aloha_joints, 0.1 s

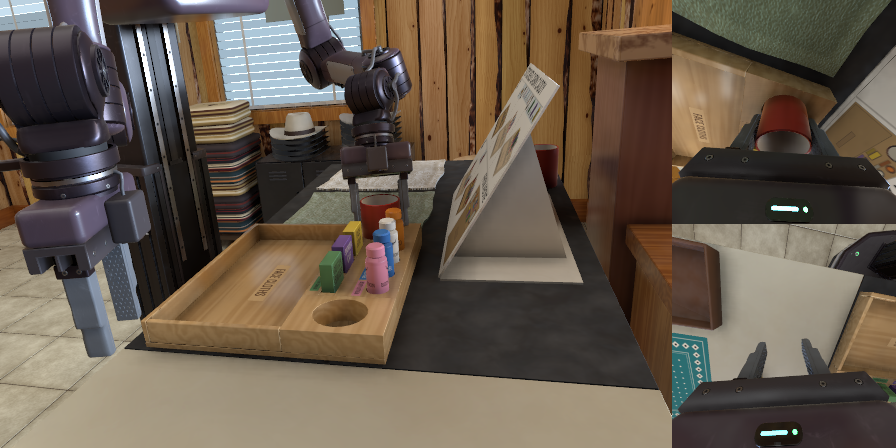R joints -6 -2 37 109 9 -103 -77, 333 -448 128, 0 0 -100, -51 86 0, 50. L joints -1 24 -35 105 -52 -58 33, 352 31 61, 18 -30 -94, 86 51 0, 64. Torso joints 836. Base. Camera 725 -691 341, -51 80 -33, 86 51 -9
[-0.017, 0.412, -0.612, 1.825, -0.906, -1.012, 0.577, 0.58, -0.106, -0.034, 0.645, 1.900, 0.166, -1.798, -1.337, 0.45, 0.836, 0.000, 0.000, 0.000]

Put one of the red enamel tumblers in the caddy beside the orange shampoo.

[-0.017, 0.411, -0.611, 1.823, -0.907, -1.013, 0.577, 0.72, -0.105, -0.034, 0.645, 1.900, 0.166, -1.799, -1.337, 0.45, 0.836, 0.000, 0.000, 0.000]
